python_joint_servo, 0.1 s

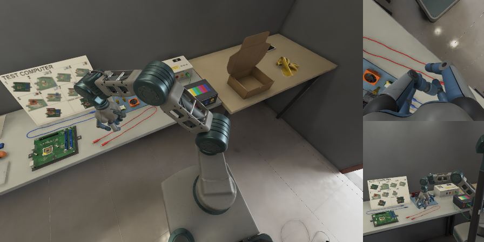R joints 13 -70 40 74 2 67 -41, 483 349 111, 0 -3 -100, -11 99 -3, 0, tips 0 28 121, 18 0 157, 0 45 157, -18 0 157. Torso joints 570. Base. Camera 9 143 731, 54 -16 -83, -28 -96 0
arm.servo_j([0.231, -1.218, 0.703, 1.295, 0.028, 1.168, -0.715])
arm.gripper.move(0.000)
arm.move_thumb(0.000, 0.028, 0.121)
arm.move_index(0.018, 0.000, 0.157)
arm.move_middle(0.000, 0.045, 0.157)
arm.move_ring(-0.018, 0.000, 0.157)
torso.move(0.570)
base.move(0.000, 0.000, 0.000)

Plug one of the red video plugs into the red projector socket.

arm.servo_j([0.058, -1.101, 0.811, 1.142, 0.097, 1.222, -0.838])
